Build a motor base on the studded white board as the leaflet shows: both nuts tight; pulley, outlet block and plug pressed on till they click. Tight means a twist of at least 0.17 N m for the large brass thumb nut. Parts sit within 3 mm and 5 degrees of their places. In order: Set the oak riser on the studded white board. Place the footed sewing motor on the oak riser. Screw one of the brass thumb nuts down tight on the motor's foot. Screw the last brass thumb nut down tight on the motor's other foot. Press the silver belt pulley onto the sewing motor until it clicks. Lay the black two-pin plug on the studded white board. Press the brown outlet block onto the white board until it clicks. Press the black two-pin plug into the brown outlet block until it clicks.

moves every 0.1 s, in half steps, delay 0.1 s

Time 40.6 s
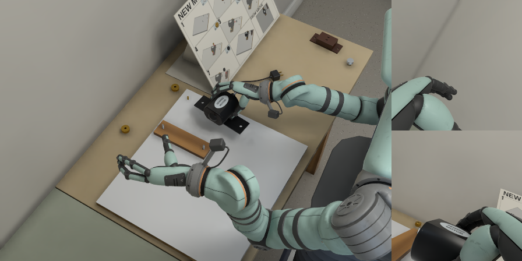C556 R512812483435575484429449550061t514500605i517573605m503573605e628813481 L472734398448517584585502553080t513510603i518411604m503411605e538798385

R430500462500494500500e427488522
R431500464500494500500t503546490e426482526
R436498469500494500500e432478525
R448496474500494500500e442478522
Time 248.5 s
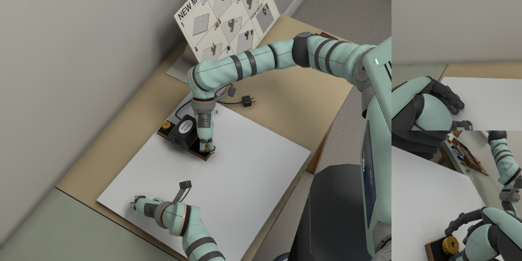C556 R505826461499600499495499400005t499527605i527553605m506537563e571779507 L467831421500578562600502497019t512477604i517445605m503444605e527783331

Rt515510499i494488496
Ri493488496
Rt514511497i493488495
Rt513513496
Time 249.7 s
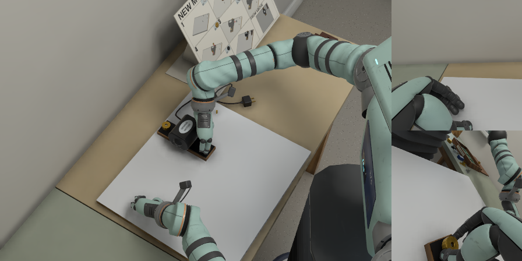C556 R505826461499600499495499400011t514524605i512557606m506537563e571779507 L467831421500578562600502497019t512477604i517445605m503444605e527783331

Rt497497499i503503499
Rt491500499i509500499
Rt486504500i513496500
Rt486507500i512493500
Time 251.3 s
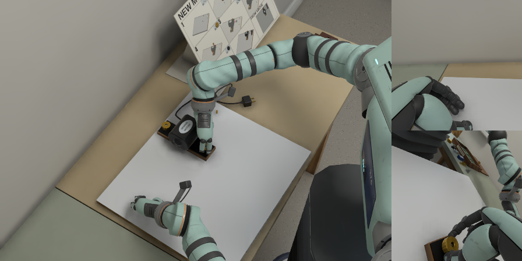C556 R505826461499600499495499400008t510525605i517555605m506537563e571779507 L467831421500578562600502497019t512477604i517445605m503444605e527783331

Rt508519493
Rt501498500i499502500
Rt500495500i499505500
Rt498496500i501504500
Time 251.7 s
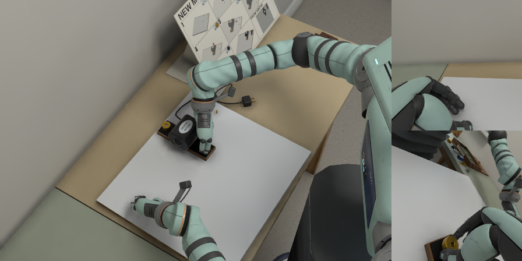C556 R505827461499600499495499400011t514523605i512557605m506537563e571779507 L467831421500578562600502497019t512477604i517445605m503444605e527783330

Rt493498500i506502500
Rt488502500i512498500
Rt485506500i513494500
Rt490508500i509493500
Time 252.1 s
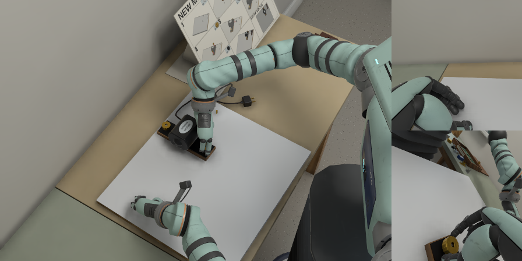C556 R505826461499600499495499400014t505521605i521559605m506537563e571779507 L467831421500578562600502497019t512477604i517445605m503444605e527783331

Rt500511499i501490499
Rt509515498i494486496
Rt513516497i492484494
Rt514510499i493488496
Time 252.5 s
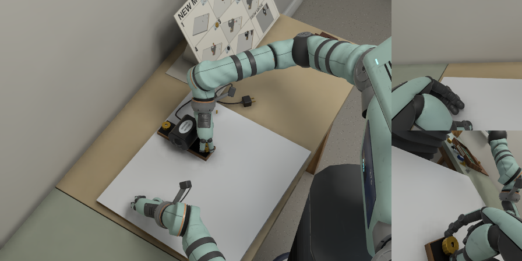C556 R505826461499600499495499400001t500531604i525550605m506537563e571779507 L467831421500578562600502497019t512477604i517445605m503444605e527783330

Rt514510498
Rt514511497i493488495
Rt513513496
Rt513514495i495486494 Lm495481505
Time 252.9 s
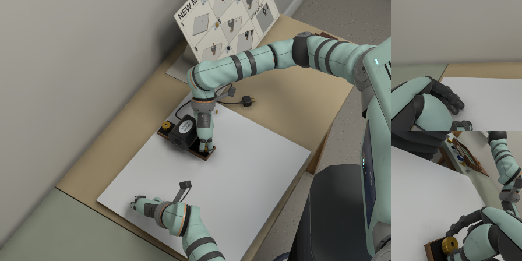C556 R505826461499600499495499400005t505527605i522553606m506537563e571779507 L467831421500578562600502497019t512477604i517445605m504444605e527783331

Rt512516494i495485494
Rt511517493
Rt510518493
Ri499483494
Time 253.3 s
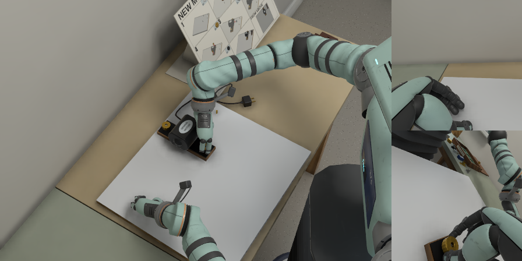C556 R505826461499600499495499400009t511525605i515555606m506537563e571779507 L467831421500578562600502497019t512477604i517445605m503444605e527783331

Rt502499500i497501500
Rt501496500i498504500
Rt500496500i499505500
Rt496497499i504503499
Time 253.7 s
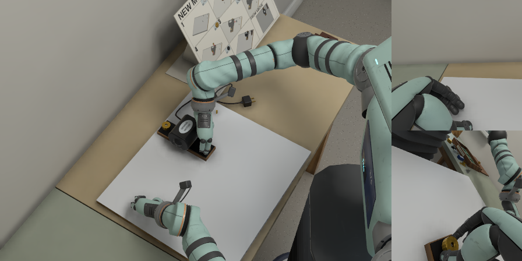C556 R505826461499600499495499400013t513522605i512558606m506537563e571779507 L467831421500578562600502497019t512477604i517445605m503444605e527783331

Rt490501499i510500499
Rt486505500i514495500
Rt488507500i512493500
Rt495509500i504492500
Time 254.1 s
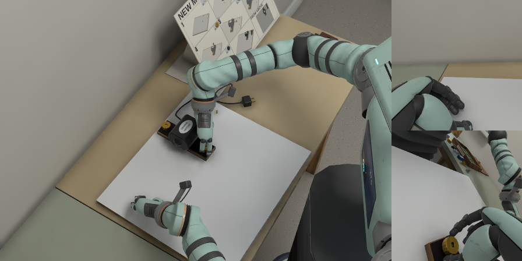C556 R505826461499600499495499400012t502523605i524558605m506537563e571779507 L467831421500578562600502497019t512477604i517445605m503444605e527783331

Rt506513499i496488498
Rt512516498i491484495
Rt515511499i493488496
R498500499t515510498
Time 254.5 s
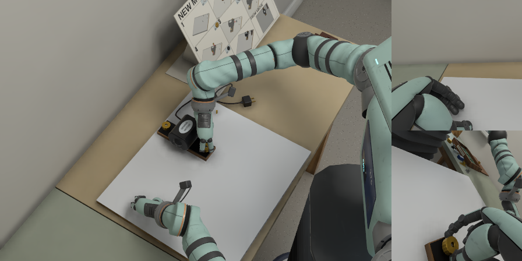C556 R505826461499600499495499400001t501530605i524551605m506537563e571779507 L467831421500578562600502497019t512477604i517445605m503444605e527783331

hold
Rt513513496i494487494
Rt513514495i494486494 Lm496481505
Rt512515494i494485493
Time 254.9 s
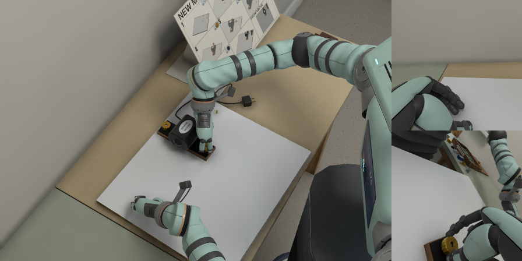C556 R505826461499600499495499400006t505527605i522553606m506537563e571779507 L467831421500578562600502497019t512477604i517445605m503444605e527783331

Rt512517493
Ri496484494
hold
Rt503500500i496501500
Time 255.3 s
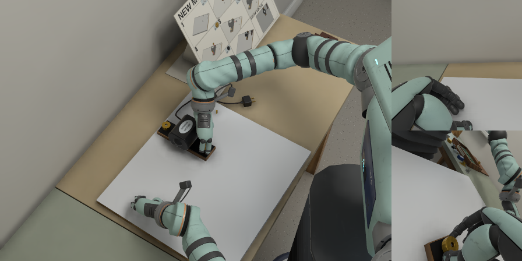C556 R505827461499600499495499400009t511525605i516555605m506537563e571779507 L467831421500578562600502497019t512477604i517445605m504444605e527783331

Rt501497500i498503500
Rt500496500i499505500
Rt498497499i502503499
Rt492499500i507501500
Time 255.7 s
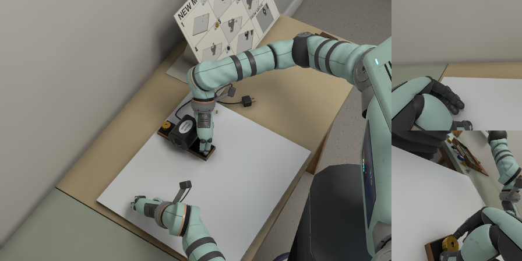C556 R505827461499600499495499400014t513521605i512559605m506537563e571779507 L467831421500578562600502497019t512477604i517445605m503444605e527783331

Rt487503500i512497500
Rt486507500i513494500
Rt492508500i508493500
Rt502511499i500490498
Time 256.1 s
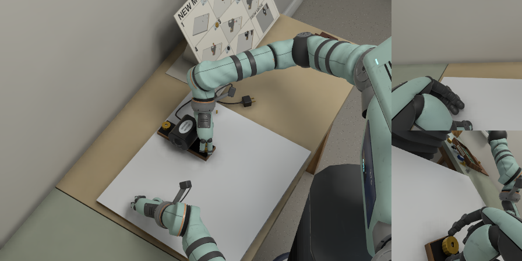C556 R505827461499600499495499400010t499524605i526556605m506537563e571779507 L467831421500578562600502497019t512477604i517445605m503444605e527783331

Rt511515498i493485496 Lm495481505
Rt513516497i492484495
Rt514510498i493488496
hold
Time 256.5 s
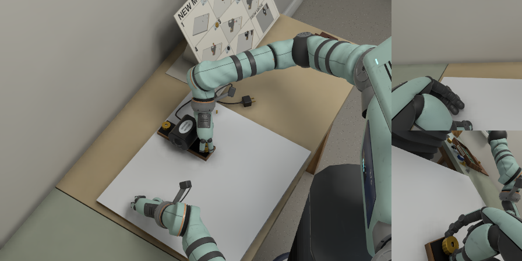C556 R505827461499600499495499400001t501530605i525551605m506537563e571779507 L467831421500578562600502497019t512477604i517445605m503444605e527783331

Rt514511497i494487495
Rt513513496i494487494
Rt513515495i494486494
Rt512516494
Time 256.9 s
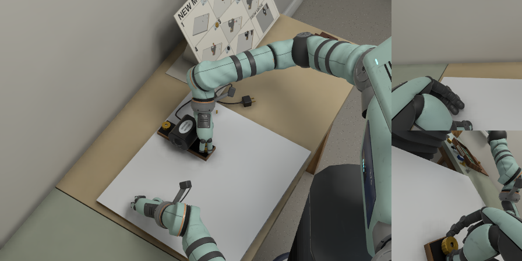C556 R505826461499600499495499400007t506526605i520554606m506537563e571779507 L467831421500578562600502497019t512477604i517445605m503444605e527783331

Rt511518493i497484494
hold
hold
Rt502499500i498502500
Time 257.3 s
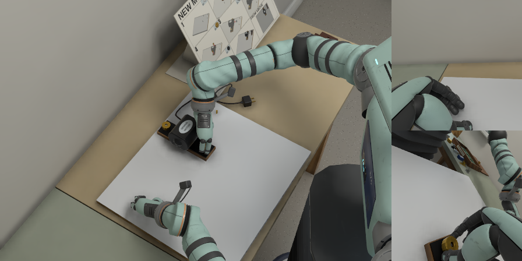C556 R505827461499600499495499400009t512525605i515555606m506537563e571779507 L467831421500578562600502497019t512477604i517445605m503444605e527783331

R500500500t501496500i498505500
Rt500496499
Rt495498499i504502499
Rt489501500i511499500
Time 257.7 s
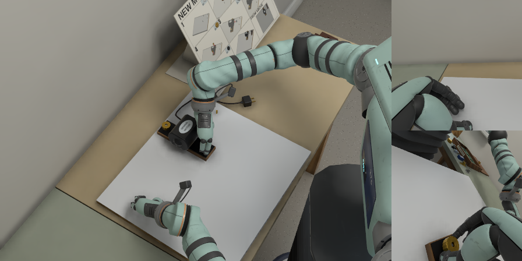C556 R505827461499600499495499400015t513521605i513560605m506537563e571779507 L467831421500578562600502497019t512477604i517445605m503444605e527783331

Rt486505500i514495500
Rt489507500i510493500 Lm496481505
Rt498510500i503491499
Rt507514499i495487497
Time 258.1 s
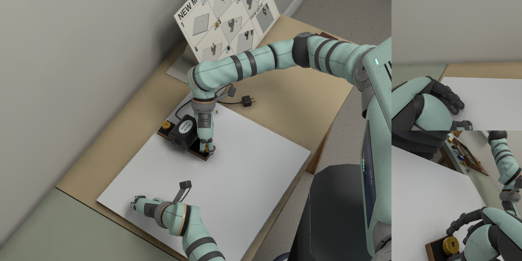C556 R505827461499600499495499400008t499526605i527554605m506537563e571779507 L467831421500578562600502497019t512477604i517445605m503444605e527783331

Rt513516497i492484495
Rt515511498i493488496
hold
Rt514511497i493488495
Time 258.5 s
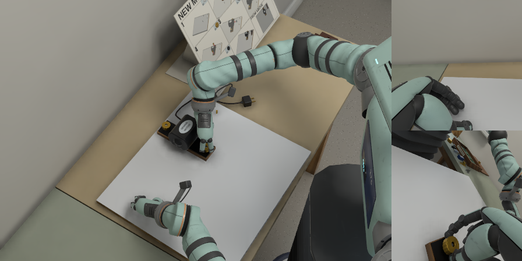C556 R505827462499600499495499400001t501530605i525550605m506537563e571779507 L467831421500578562600502497019t512477604i517445605m503444605e527783331

Rt513513496
Rt513515495i494486494
Rt512516494
Ri496484493
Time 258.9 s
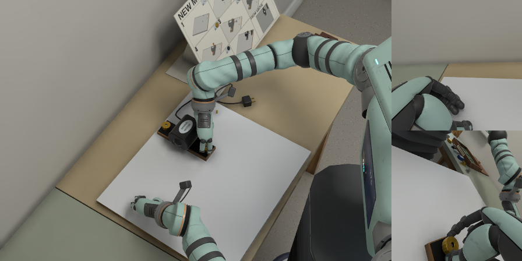C556 R505827461499600499495499400007t507526605i519554606m506537563e571779507 L467831421500578562600502497019t512477604i517445605m504444605e527783331

Rt510518493i497483494
hold
Rt503500499i497501499 Lm495481505
Rt501497499i498504499
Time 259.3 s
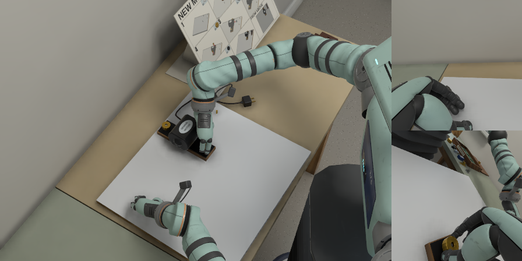C556 R505827461499600499495499400009t513525605i514556606m506537563e571779507 L467831421500578562600502497019t512477604i517445605m504444605e527783331

Rt501496500i499504500
Rt497497500i502503500
Rt491499500i508500500
Rt486504500i513496500
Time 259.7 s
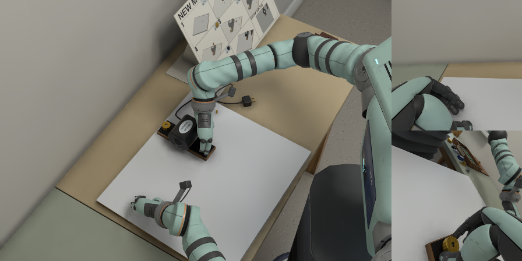C556 R505827461499600499495499400015t512521604i514560605m506537563e571779507 L467831421500578562600502497019t512477604i517445605m503444605e527783331

Rt487507500i513493500
Rt493509500i506492500
Rt504512499i498489498
Rt512516497i492485495
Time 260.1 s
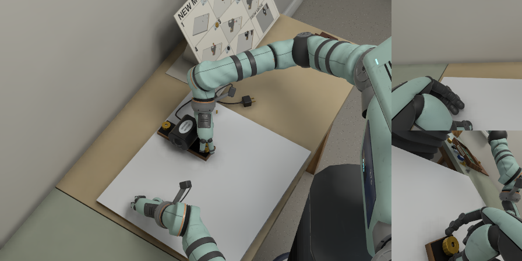C556 R505827461499600499495499400005t498528605i527553605m506537563e571779507 L467831421500578562600502497019t512477604i517445605m503444605e527783331

Rt513516497i492485494
Rt515510499i494488496
Rt515510498i494488495
Rt514511497i493488495
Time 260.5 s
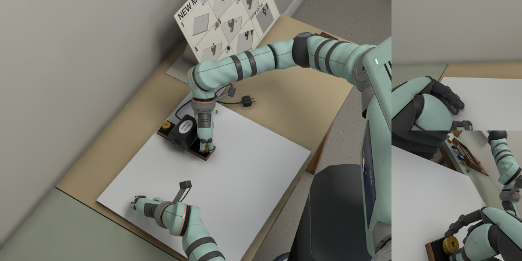C556 R505827462499600499495499400002t502529605i525551605m506537563e571779507 L467831421500578562600502497019t512477604i517445605m503444605e527783331

Rt514513495i493487494
Rt513515494i493486493
Rt513516494i495485494
Rt511518493i496484494
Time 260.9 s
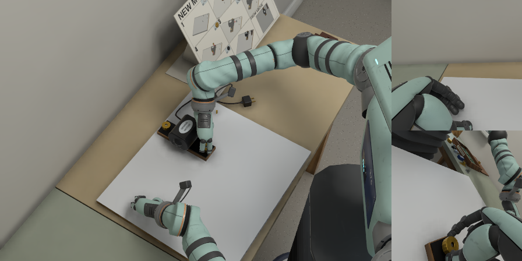C556 R505827461499600499495499400008t508526605i518555605m506537563e571779507 L467831421500578562600502497019t512477604i517445605m503444605e527783331

Lm496481505
Rt507519493
Rt501498500i499502500
Rt500495500i499505500
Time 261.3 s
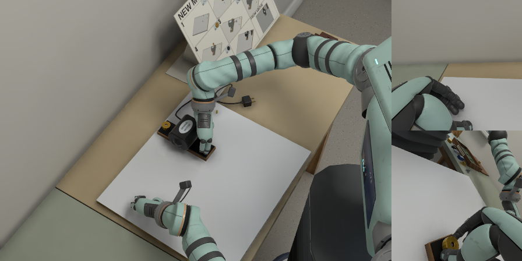C556 R505827461499600499495499400009t515525605i512556605m506537563e571779507 L467831421500578562600502497019t512477604i517445605m503444605e527783330

Rt498495500i501504500
Rt493498500i506502500
Rt488502500i512498500
Rt486506500i514494500
